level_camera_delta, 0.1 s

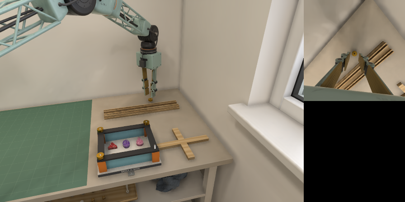R -28 540 1085, -1 100 -2, 76 -1 -65, 38. Base. Camera 1404, -1 48 87, 100 3 0

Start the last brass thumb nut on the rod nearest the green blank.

R501510500502500499500 B500500500
